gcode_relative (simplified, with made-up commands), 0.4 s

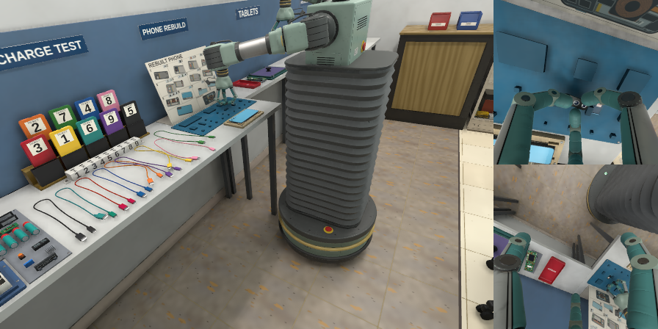R 377 -247 1083, 0 0 -100, 0 100 0, 142, tips 0 -82 147, 71 41 147, -71 41 147. L 544 127 821, 0 0 -100, 71 -70 0, 17, tips 0 18 132, 12 -7 130, -15 -10 132. Base. Camera -328 1200 1310, 49 -68 -54, -84 -54 -8

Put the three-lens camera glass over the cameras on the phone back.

T2 G91 G1 X-3.3 Y2.9 Z4.4 A0.0 B0.0 C0.2 S2.0
